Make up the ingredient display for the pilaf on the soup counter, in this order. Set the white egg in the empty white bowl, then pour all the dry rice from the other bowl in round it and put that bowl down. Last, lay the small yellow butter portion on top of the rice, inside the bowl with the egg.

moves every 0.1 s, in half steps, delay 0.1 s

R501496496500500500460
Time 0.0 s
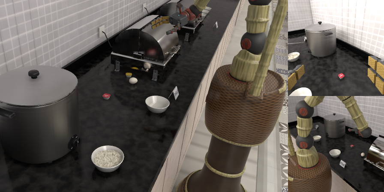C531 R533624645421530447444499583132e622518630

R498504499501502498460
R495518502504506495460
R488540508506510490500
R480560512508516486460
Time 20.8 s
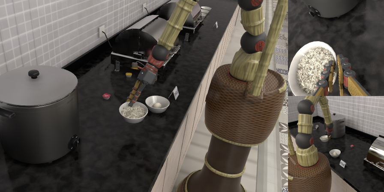C531 R502684545456582464474526593007e581533577

R545496598503500499500
R544496599503500499500
R546494600503500499500
R546494600503500499500
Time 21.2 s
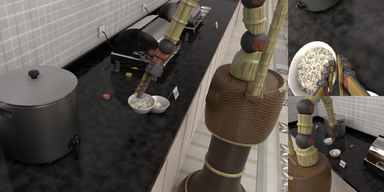C531 R511684566456583467474524594007e585530589

R547496598503500499500
R544496599503500499500
R544496599503500499500
R545496598503500499500
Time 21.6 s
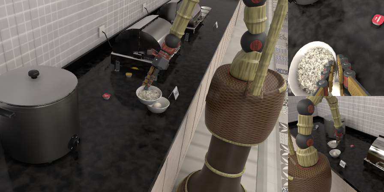C531 R521684587457584468473521594007e589527601

R544496599503502499500
R546496600503502499500
R544496595503500499500
R540496585503500499500
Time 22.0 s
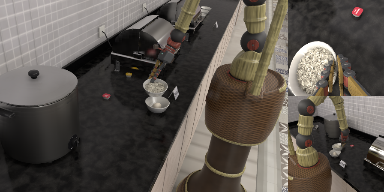C531 R530683608457585470473519594007e594526613

R531496564
R521496540
R512496520
R505496504500500500500
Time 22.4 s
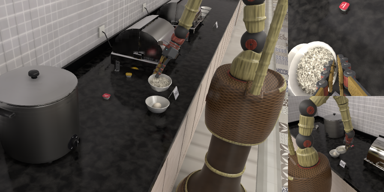C531 R536683622458586472473518595007e598526621

R503496499
Re478494511
hold
hold
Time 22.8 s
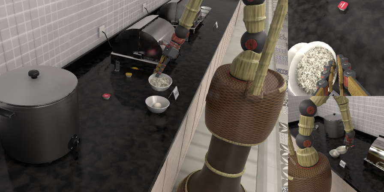C531 R537683623458586472473517595007e598525622

hold
hold
hold
hold
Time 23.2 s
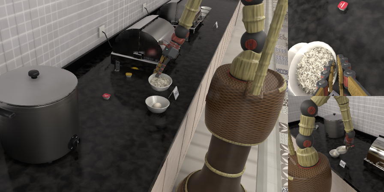C531 R537683623458586472473517595007e597525622

hold
R504496501496500499500
Re487498506
hold
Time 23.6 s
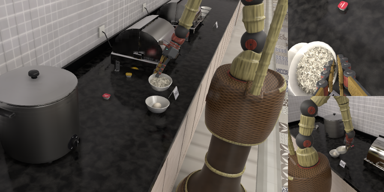C531 R537683623458586472473518595007e597525622

R503494499
hold
hold
hold
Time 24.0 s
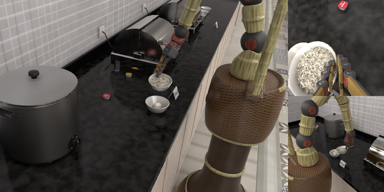C531 R537683623458586472473518595007e597525622

hold
hold
R503494499500500500500
R498492495506496500500
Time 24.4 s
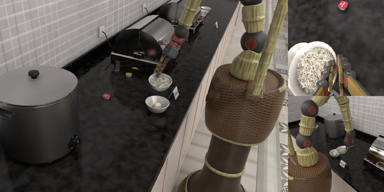C531 R537683623458586472473518595007e597525623

R492490488513492501500
R482484480520484497500
R476480473529476497500
R469480464533470498500
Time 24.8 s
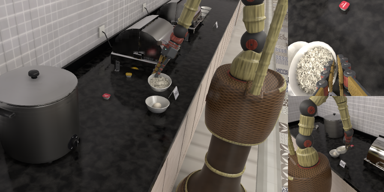C531 R534682621460589478467508594007e597523617

R470482456534468501500
R474482453533466504500
R481484451529466507500
R488486459525472508500
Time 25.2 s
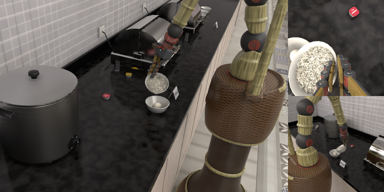C531 R527679612464593495446483582007e598520603

R494488465521476506500
R497490469519480506500
R497490469519482507500
R501490470519484507500
